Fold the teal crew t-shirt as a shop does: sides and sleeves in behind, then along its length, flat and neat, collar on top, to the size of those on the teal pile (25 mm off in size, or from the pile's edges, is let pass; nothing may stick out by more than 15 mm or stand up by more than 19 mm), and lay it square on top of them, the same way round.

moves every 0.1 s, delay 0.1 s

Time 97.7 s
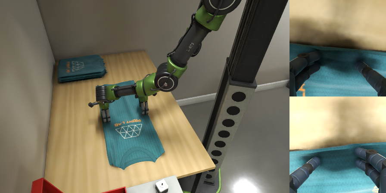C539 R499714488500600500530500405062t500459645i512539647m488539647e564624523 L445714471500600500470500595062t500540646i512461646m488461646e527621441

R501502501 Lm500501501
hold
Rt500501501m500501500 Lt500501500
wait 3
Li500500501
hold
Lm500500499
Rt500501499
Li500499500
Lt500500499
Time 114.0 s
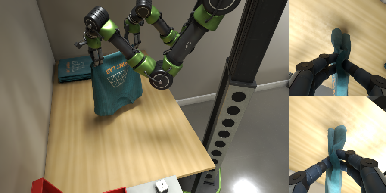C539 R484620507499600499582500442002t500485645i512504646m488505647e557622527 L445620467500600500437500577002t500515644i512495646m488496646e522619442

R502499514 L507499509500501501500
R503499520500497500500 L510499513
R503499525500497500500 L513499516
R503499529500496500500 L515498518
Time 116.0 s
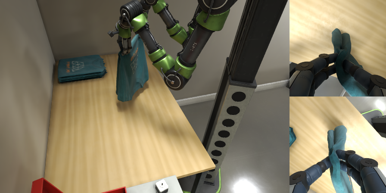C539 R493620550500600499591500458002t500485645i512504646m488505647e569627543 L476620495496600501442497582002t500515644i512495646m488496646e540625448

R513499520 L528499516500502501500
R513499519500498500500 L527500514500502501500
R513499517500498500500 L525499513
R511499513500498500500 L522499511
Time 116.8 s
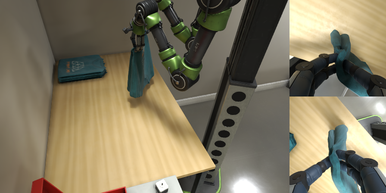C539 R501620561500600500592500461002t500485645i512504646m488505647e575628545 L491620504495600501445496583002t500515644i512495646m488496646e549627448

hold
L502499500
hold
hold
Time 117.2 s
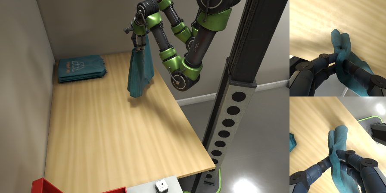C539 R501620561500600500592500462002t500485645i512504646m488505647e575628545 L492620505495600501445496583002t500515644i512495646m488496646e549627448

hold
hold
L501499498
R501498498
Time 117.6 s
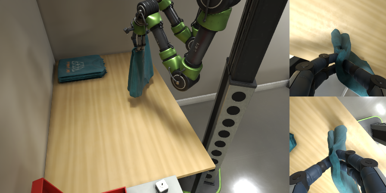C539 R501620561500600500592500462002t500485645i512504646m488505647e575628545 L492620505495600501445496583002t500515644i512495646m488496646e549627448

hold
hold
hold
hold
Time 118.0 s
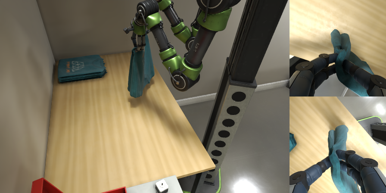C539 R501620560500600500592500462002t500485645i512504646m488505647e575628545 L492620504495600501445496583002t500515644i512495646m488496646e549627448

hold
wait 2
B501498501
B503494503
R501500500 B505487506
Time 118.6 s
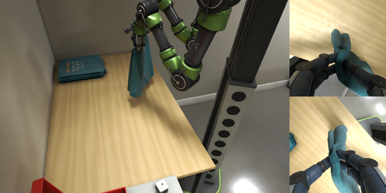C539 R501620561500600500592500462002t500485645i512504646m488505647e574628546 L491620504495600501445496583002t500515644i512495646m488496646e549627449

R501500502499500500500 B508480510
B511473514
L501500504 B514467517
B516461520
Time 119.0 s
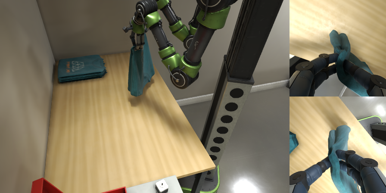C539 R496620567500600500594500465002t500485645i512504646m488505647e570628557 L489620510495600501442496581002t500515644i512495646m488496646e548627459

B519455523
B521450525
B523447527
B524443529
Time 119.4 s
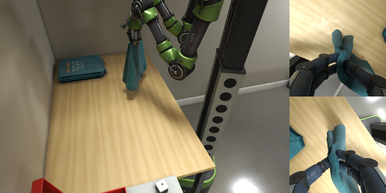C539 R487620582500600500596500472002t500485645i512504646m488505647e560628577 L483620525495600501436496577002t500515644i512495646m488496646e546627478

B526440531
B527437532
B528436533
B528435534
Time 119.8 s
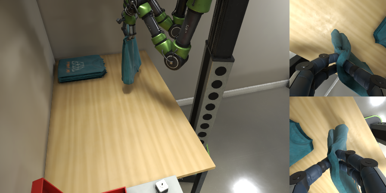C539 R474620597500600500598500480002t500486645i512504646m488505647e549628596 L475620540495600500430496572002t500515644i512495646m488496646e542627496

B529435534
B528435533
B528436532
B527438532
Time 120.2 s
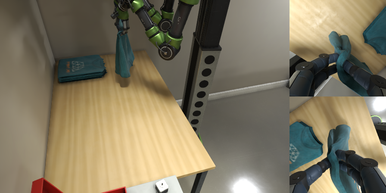C539 R454620617500600499600500491002t500486645i512504646m488505647e527628627 L462620560495600499423496563002t500514644i512495646m488496646e533627527

B525441530
B523445528
B522449526
B520453524
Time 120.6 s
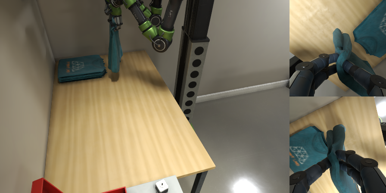C539 R439620630500600499600500499002t500486645i512504646m488505647e514628642 L452620574495600499418497557002t500514644i512495646m488496646e526627543

B518458522
B515464519
L502499498 B512470515
B510477512
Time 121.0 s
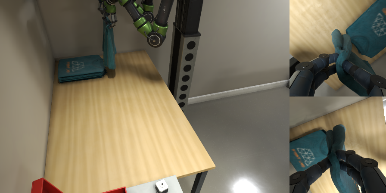C539 R425620639500600499600500506002t500486645i512504646m488505647e497628658 L441620585495600498414497551002t500514644i512495646m488496646e517627560

B507483509
B504490505
hold
hold
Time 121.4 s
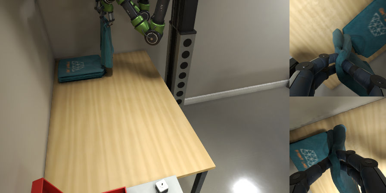C539 R420620642500600499600500508002t500486645i512504646m488505647e493628662 L438620588495600498413497549002t500514644i512495646m488496646e515627564

hold
hold
hold
hold
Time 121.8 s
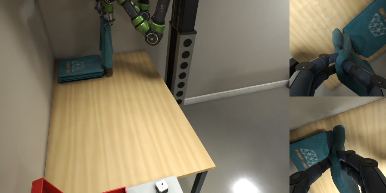C539 R421620641500600500600500508002t500486645i512504646m488505647e494628662 L439620587495600499413496549002t500514644i512495646m488496646e515627564

hold
hold
hold
hold
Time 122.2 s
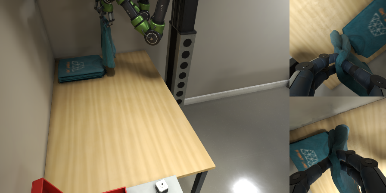C539 R421620642500600499600500508002t500486645i512504646m488505647e493628662 L438620588495600498413496549002t500514644i512495646m488496646e515627564

hold
hold
hold
hold
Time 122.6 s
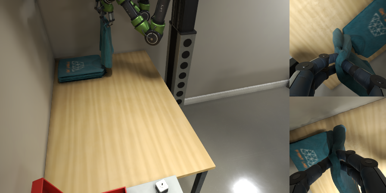C539 R421620642500600500600500508002t500486645i512504646m488505647e493628662 L438620587495600498413496549002t500514644i512495646m488496646e515627564

hold
hold
hold
hold
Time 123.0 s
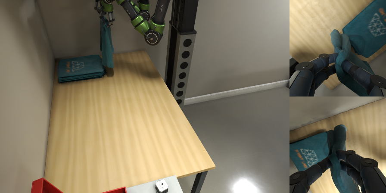C539 R421620642500600499600500508002t500486645i512504646m488505647e493628662 L438620587495600498413496549002t500514644i512495646m488496646e515627564

hold
hold
hold
hold
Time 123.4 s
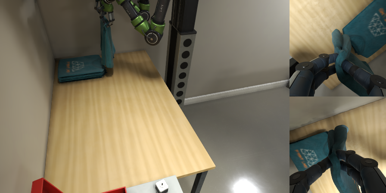C539 R421620642500600499600500508002t500486645i512504646m488505647e493628662 L438620587495600498413496549002t500514644i512495646m488496646e515627564

hold
hold
hold
hold
